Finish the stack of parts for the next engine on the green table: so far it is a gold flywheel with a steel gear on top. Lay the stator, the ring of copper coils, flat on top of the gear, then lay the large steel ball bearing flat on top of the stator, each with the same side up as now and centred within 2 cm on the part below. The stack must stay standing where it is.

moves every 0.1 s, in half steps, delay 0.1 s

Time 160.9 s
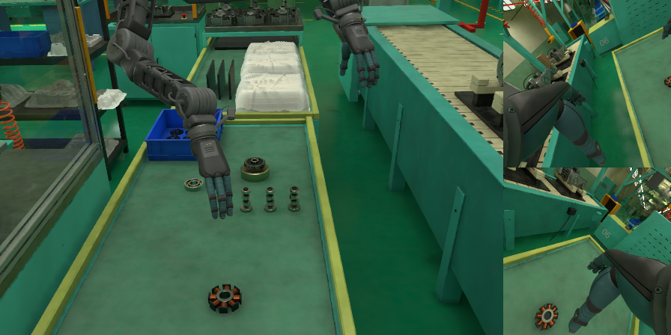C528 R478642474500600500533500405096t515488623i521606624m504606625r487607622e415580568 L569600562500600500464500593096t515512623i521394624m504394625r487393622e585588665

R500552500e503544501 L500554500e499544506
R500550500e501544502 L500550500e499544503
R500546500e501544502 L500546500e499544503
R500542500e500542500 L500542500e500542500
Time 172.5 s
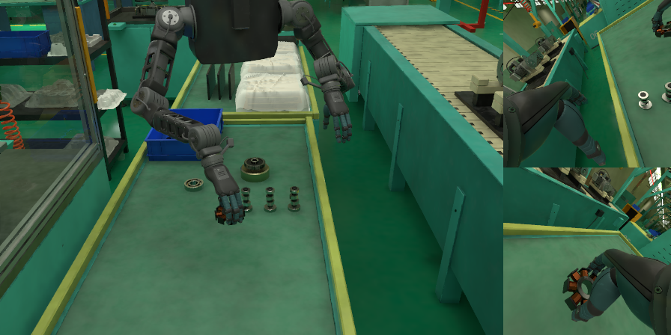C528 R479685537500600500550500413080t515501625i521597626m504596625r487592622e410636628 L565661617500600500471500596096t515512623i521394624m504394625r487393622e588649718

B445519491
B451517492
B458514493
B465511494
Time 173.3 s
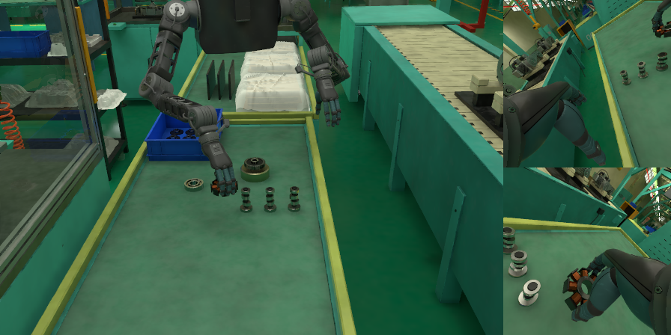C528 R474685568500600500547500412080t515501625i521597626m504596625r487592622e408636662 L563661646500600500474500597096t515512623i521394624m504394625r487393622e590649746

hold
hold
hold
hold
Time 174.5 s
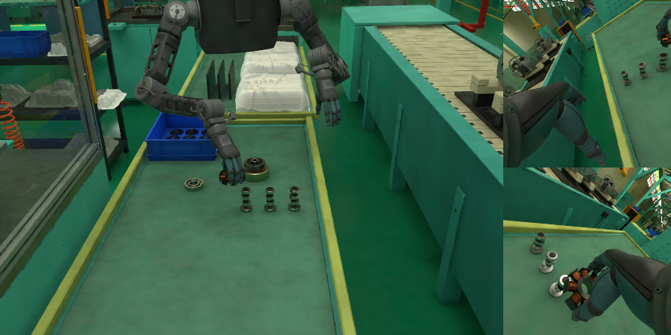C528 R481685591500600499551500414080t515501625i521597626m504596625r487592622e401643672 L563661645500600500474500597096t515512623i521394624m504394625r487393622e590649745

R532504603503492500500
R532504603503492500500
R534504602500490500500
R534504602500490500500
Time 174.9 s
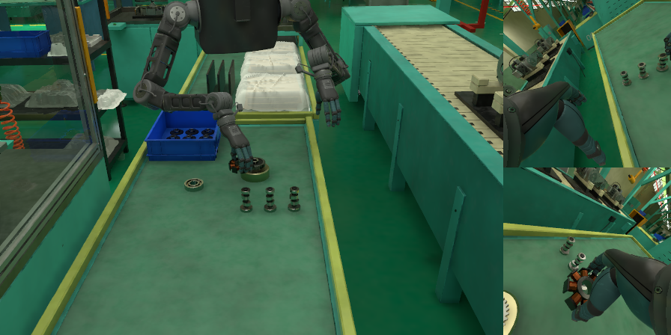C528 R488687613500600500557500417080t515501625i521597626m504596625r487592622e397648681 L563661645500600500474500597096t515512623i521394624m504394625r487393622e590649745

R534502602500490500500
R534504602502492499500t503544493i498474500m501483499e494514533
R532510600502492499500
R528520588500492500500
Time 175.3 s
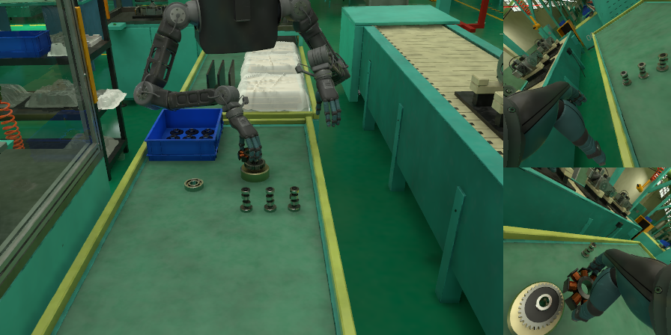C528 R495688635500600500562500421080t516501625i521597625m504596625r487592622e396651689 L563660645500600500474500597096t515512623i521394624m504394625r487393622e590649745

R524530571
R514534543501498502500
R505532516503498500500
R501518502
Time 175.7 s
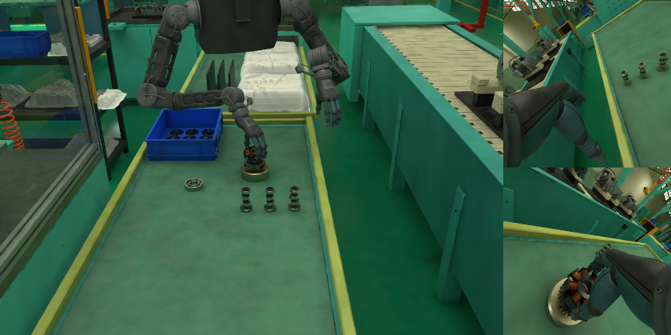C528 R499695646500600500564500423080t516501625i521597625m504596625r487592622e397654695 L563661645500600500474500597096t515512623i521394624m504394625r487393622e590649745

hold
hold
Rt501543494m502483499
R500498500
R497502500
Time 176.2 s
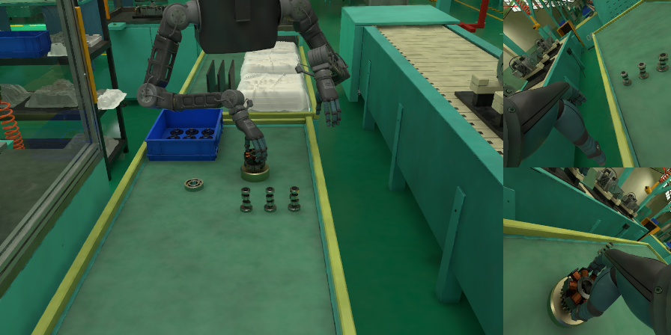C528 R499696646500600501564500423080t516501625i521597625m504596625r487592622e397654695 L563661645500600500474500597096t515512623i521394624m504394625r487393622e590649745

R497508500
R496508498
R499504498
hold
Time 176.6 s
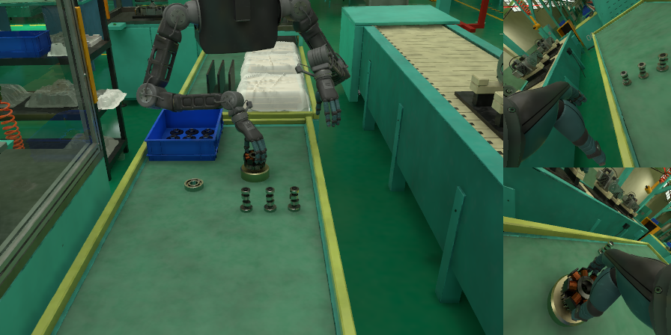C528 R498698646500600501564500423080t516501625i521597625m504596625r487592622e396654695 L563661645500600500474500597096t515512623i521394624m504394625r487393622e590649745

R500500500
hold
hold
R500502500t500522499i499487501m501491500
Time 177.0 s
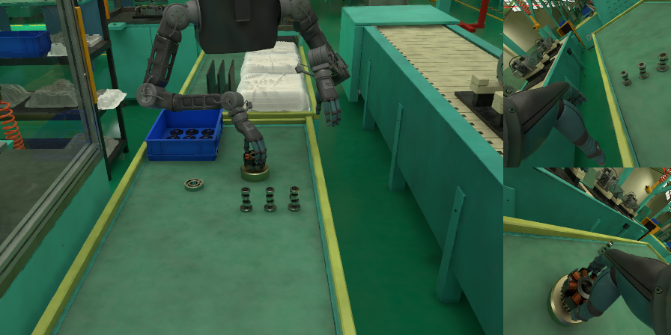C528 R498698646500600500564500423080t516501625i521597625m504596625r487592622e396654695 L563661645500600500474500597096t515512623i521394624m504394625r487393622e590649745

Rt500499500i500499500m500499500
Rt500498500i500502500m500502500r500502500
Rt500497500i500504500m500504500r500505500
Rt500494500i500502501m500506500r500509500
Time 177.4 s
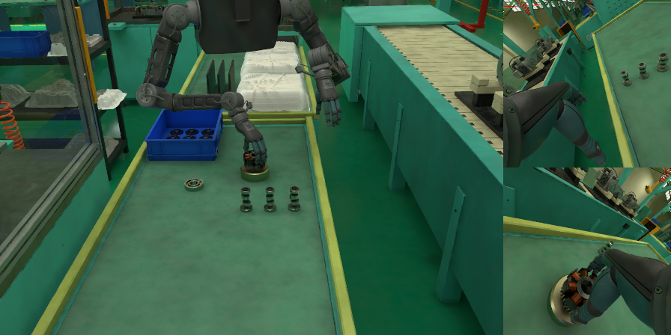C528 R498698646500600501564500423087t516498624i521600625m504598625r487594622e396654695 L563661645500600500474500597096t515512623i521394624m504394625r487393622e590649745

Ri500503500m500504500r500508500
Rt499497500i499500500m500501500
Ri500499500
R500490500
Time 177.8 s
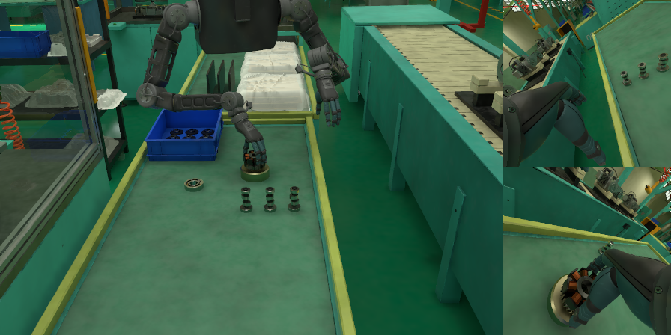C528 R498698646500600501564500423094t515492624i521601625m504602625r487602622e396654696 L563661645500600500474500597096t515512623i521394624m504394625r487393622e590649745

R500472500
R487456493
R465446485498504501500
R437452474498508501500
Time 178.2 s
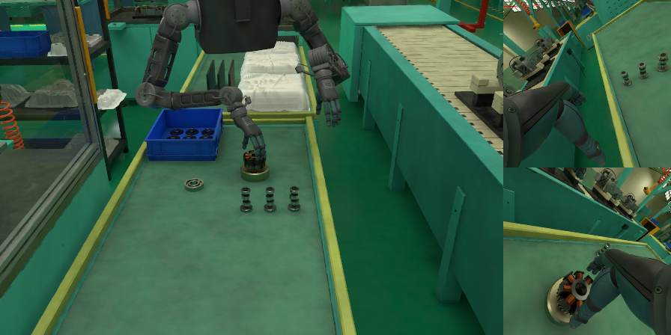C528 R495690644500600500563500422094t515492624i521601625m504602625r487602622e394652694 L563660645500600500474500597096t515512623i521394624m504394625r487393622e590649745

R417474467500514500500
R403494463500520500500e429464511
R400506460500524500500e432462514
R402510459500526500500
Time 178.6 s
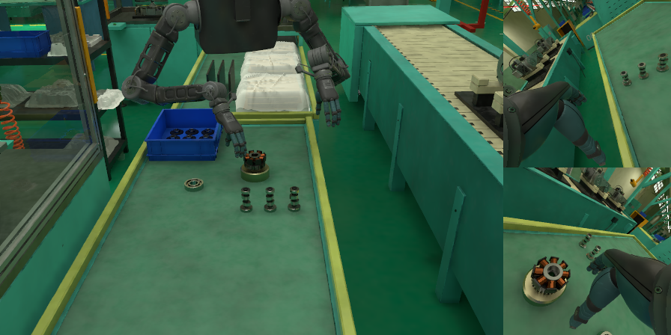C528 R475687636500600500552500414094t515492624i521601625m504602625r487602622e379645696 L563661645500600500474500597096t515512623i521394624m504394625r487393622e590649745

R403512460500528500500
R402514461500528500500
R402518461500528500500
R411528464500526500500
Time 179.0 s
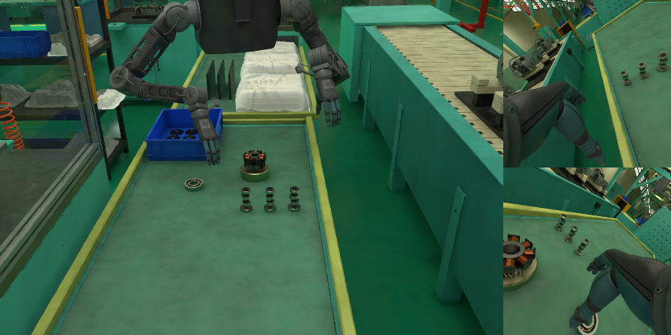C528 R453690628500600500533500405094t515492624i521601625m504602625r487602622e368637701 L563660645500600500474500597096t515512623i521394624m504394625r487393622e590649745

R429542470500524500500
R452550479500520500500
R480548491498514501500
R495534497498508501500
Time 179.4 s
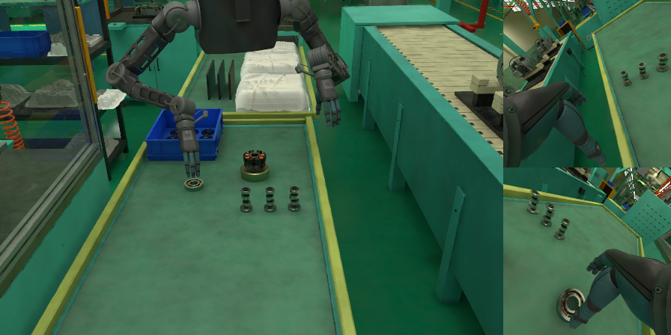C528 R442700623500600500518500402094t515492624i521601625m504602625r487602622e368637705 L563661645500600500474500597096t515512623i521394624m504394625r487393622e590649745

R500516500
hold
R500500500
hold
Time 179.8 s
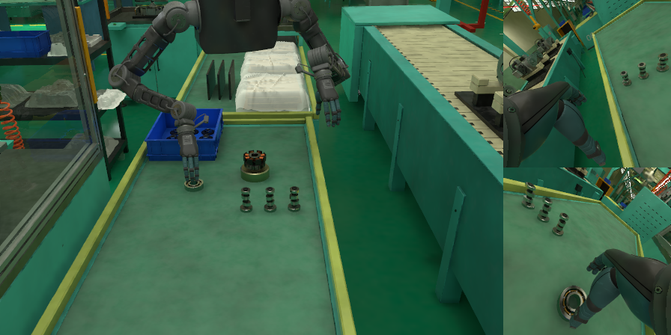C528 R442702623500600500517500401094t515492624i521601625m504602625r487602622e369638705 L563660645500600500474500597096t515512623i521394624m504394625r487393622e590649745

R498510504
R492528512
R489544514e499502511
R492552509
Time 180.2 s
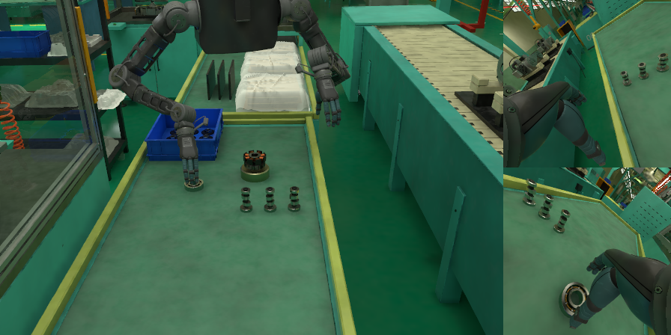C528 R441707625500600500517500401094t515492624i521601625m504602625r487602622e368639707 L563661645500600500474500597096t515512623i521394624m504394625r487393622e590649745

R497546503t500511500i500488500m500488500r500489500
R501536502
R501524502t500509499i500490499m500488500r500489499
Rt500509499i500490499m500488500r500489500
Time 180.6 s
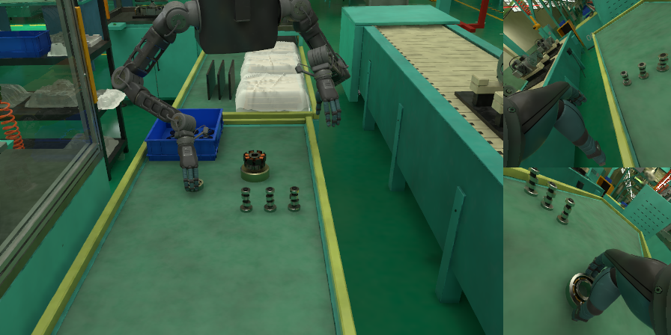C528 R441715626500600500517500401071t515504625i521589625m504589625r487590622e371641708 L563660645500600500474500597096t515512623i521394624m504394625r487393622e590649745

Rt500512500i500501500m500489500r500489500
Ri500495500m500499499r500496500
Rt501528498i499485500m500496499
Rt503542492i499475498m500490498
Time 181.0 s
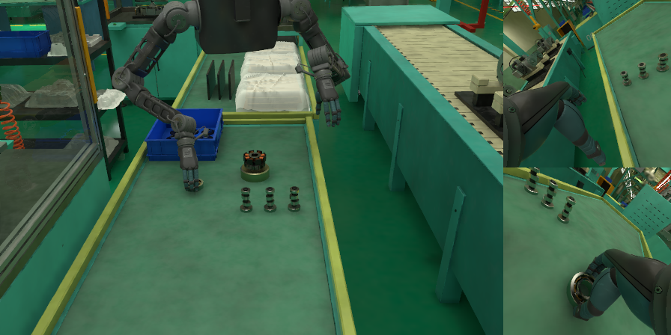C528 R441716626500600500517500401065t515507625i521587625m504587625r487582622e371641708 L563661645500600500474500597096t515512623i521394624m504394625r487393622e590649745

Rt503542490i499475497m500488498
R499490498t503543489i499472496m500485498r500498500
R499472498
R500444497500496500500
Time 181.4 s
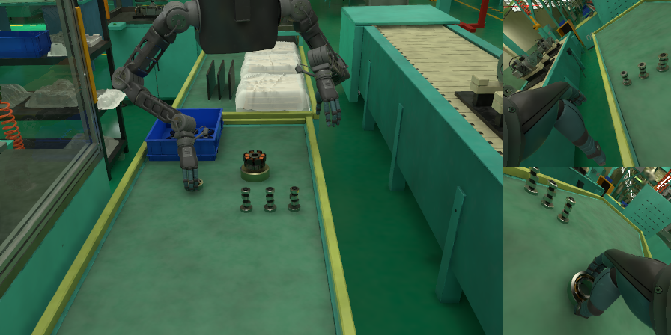C528 R441713626500600500517500401063t515509625i521587625m503587625r487581622e370640708 L563661645500600500474500597096t515512623i521394624m504394625r487393622e590649745

R500414497500490500500m501484497
R507398499500486500500
R521396506500482500500e468454470
R547408516500480500500e486474467
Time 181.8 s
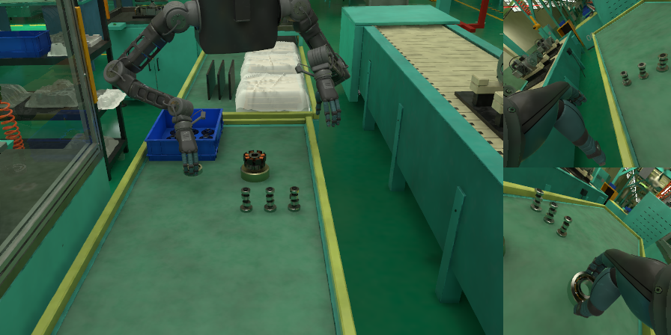C528 R442694626500600500527500404063t515509625i521587625m503587625r487581622e363632704 L563661645500600500474500597096t515512623i521394624m504394625r487393622e590649745

R573430526500478500500e513504471
R591456532500478500500t502541490
R600480535500478500500
R604494536500476500500
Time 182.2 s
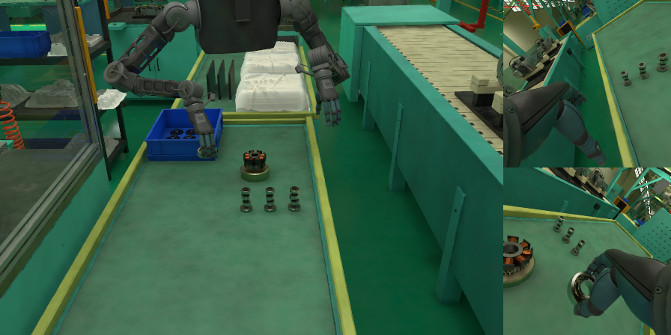C528 R461683633500600499542500409063t515509625i521587625m503587625r487581622e369637698 L563661645500600500474500597096t515512623i521394624m504394625r487393622e590649745

R606498538502476499500
R604498536502478499500
R604500536500480500500
R599506536500482500500
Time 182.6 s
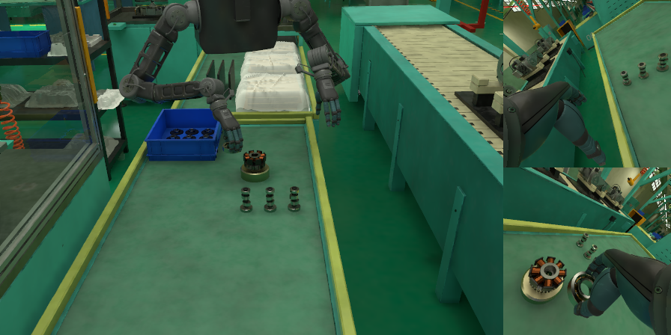C528 R483683641500600500557500418063t515509625i521587625m504587625r487581622e385648694 L563661645500600500474500597096t515512623i521394624m504394625r487393622e590649745

R588516532500484500500
R562526522500488500500t502540490i499473496m501485497
R533532512e522510498
R511526504
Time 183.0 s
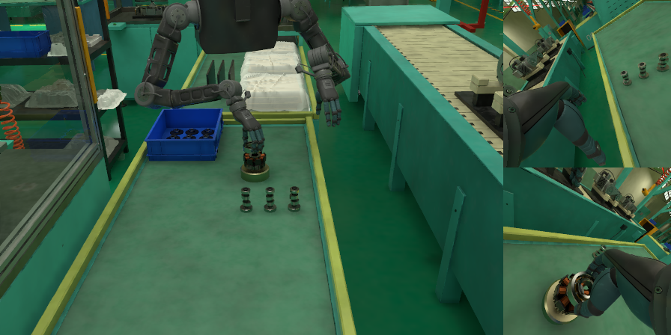C528 R498689646499600500564500423063t515509625i521587625m504587625r487581622e396652693 L563661645500600500474500597096t515512623i521394624m504394625r487393622e590649745

R503512500
hold
hold
hold
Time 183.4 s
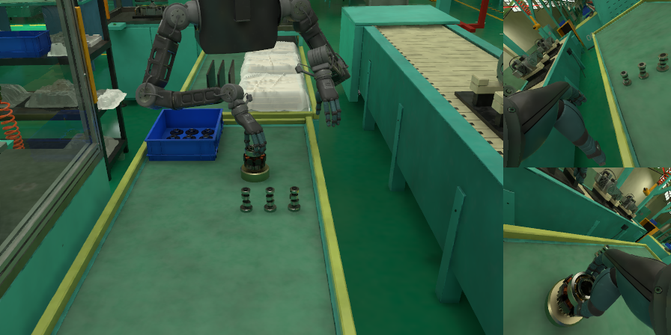C528 R498691646500600500564500423063t514509625i521587625m504587625r487581622e396653693 L563660645500600500474500597096t515512623i521394624m504394625r487393622e590649745

R499504498
R502510499
R502512499t503540491m501486498
R502506499
R500502500
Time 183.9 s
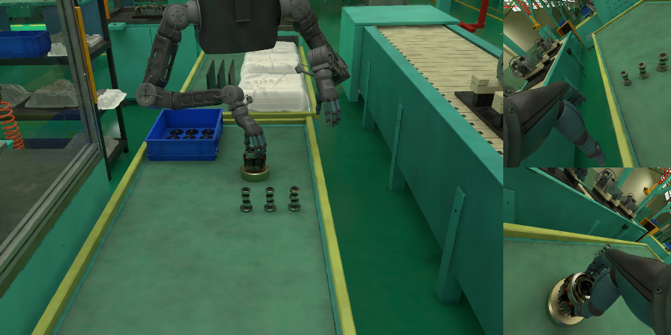C528 R498693646500600500564500423063t514509625i521587625m504587625r487581622e396653693 L563660645500600500474500597096t515512623i521394624m504394625r487393622e590649745

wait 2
R500504500t502521498i499487500m500493500
Rt501500500i500499500m500499500
R500502500t500498500i500502500m500502500r500502500
Rt500497500i500504500m500504500r500505500
Rt500488499i500510500m500510500r500513500
Rt500490499i500509500
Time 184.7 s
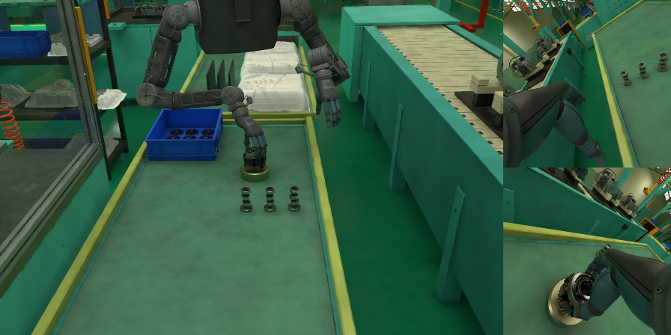C528 R498693646500600500564500423071t515505625i521591626m504590626r487585622e396653693 L563661645500600500474500597096t515512623i521394624m504394625r487393622e590649745

Rt500495500i500502500m500502500
Rt500501500i500497500
Rt501503501m500497500
hold
R500492500t500489499i499508500m500512500r500512500
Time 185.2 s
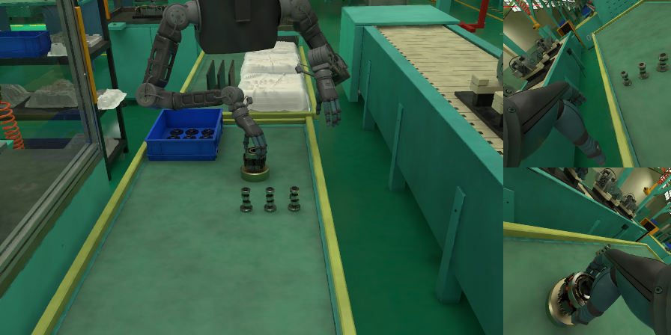C528 R498693646500600500564500423081t515499625i521594626m504594626r487594622e396653694 L563660645500600500474500597096t515512623i521394624m504394625r487393622e590649745

R500478500
R496456498i500508498r500509500
R493436498
R481426495
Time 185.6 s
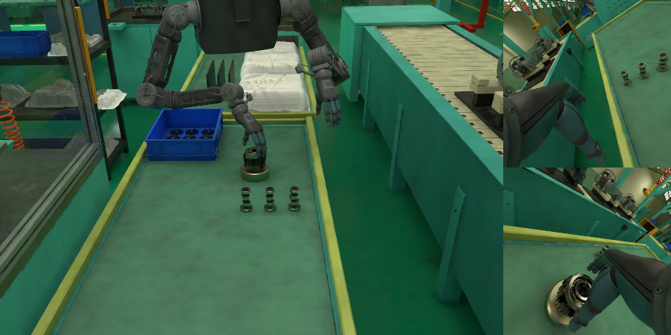C528 R498686646500600500564500423096t515488623i521602625m504606626r487606622e396652692 L563660645500600500474500597096t515512623i521394624m504394625r487393622e590649745

R460422489
R441430484
R425442481
R422454481
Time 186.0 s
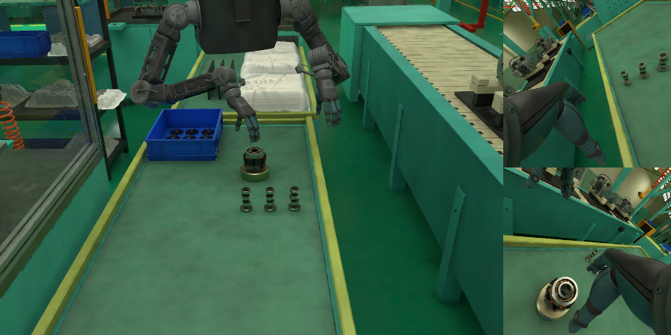C528 R488671643500600500564500423096t515487623i521601626m504606626r487607622e387646689 L563660645500600500474500597096t515512623i521394624m504394625r487393622e590649745

R425460481e428450500
R434464482
R445472486
R465482492
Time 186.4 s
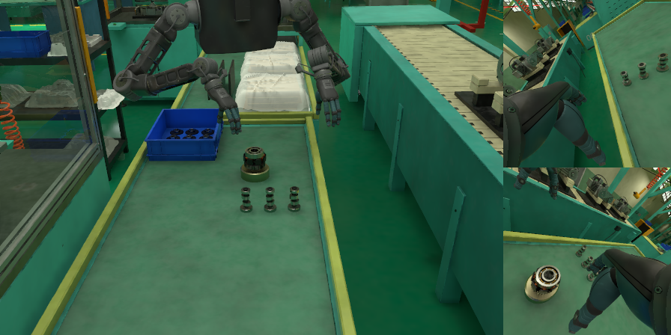C528 R472662639500600500564500423096t515487623i521601626m504606626r487607622e373636689 L563660645500600500474500597096t515512623i521394624m504394625r487393622e590649745

R485492497
hold
hold
hold
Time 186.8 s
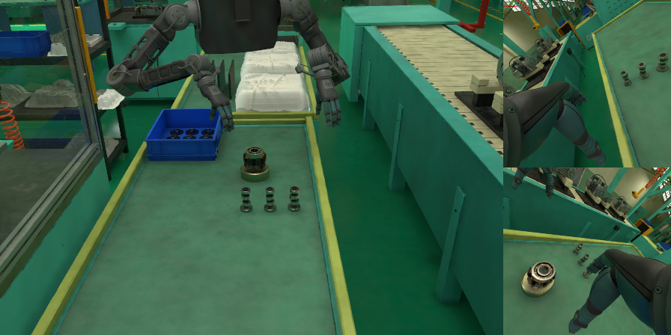C528 R469661638500600500564500423096t515487623i521601626m504606626r487607622e371635690 L563661645500600500474500597096t515512623i521394624m504394625r487393622e590649745

hold
hold
hold
hold
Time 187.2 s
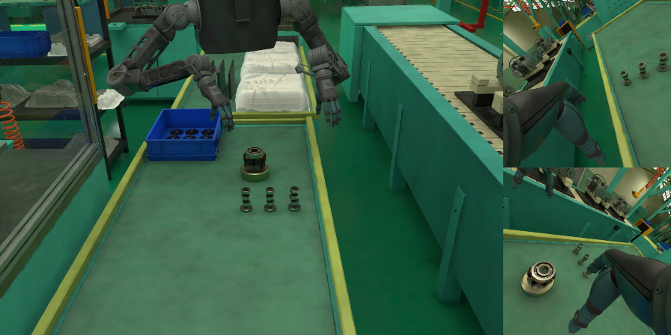C528 R469661638500600500564500423096t515487623i521601626m504606626r487607622e372635690 L563660645500600500474500597096t515512623i521394624m504394625r487393622e590649745

hold
hold
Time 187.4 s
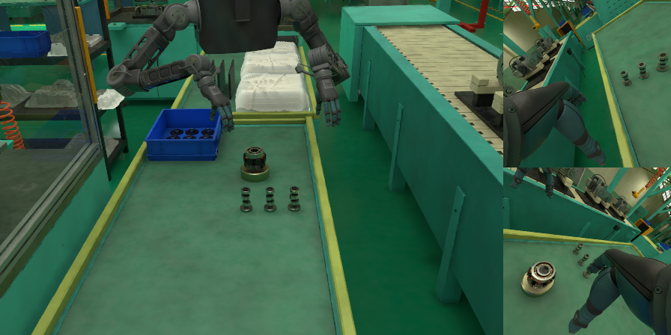C528 R469661638500600500564500423096t515487623i521601626m504606626r487607622e372635690 L563660645500600500474500597096t515512623i521394624m504394625r487393622e590649745

hold
hold
hold
hold
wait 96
done
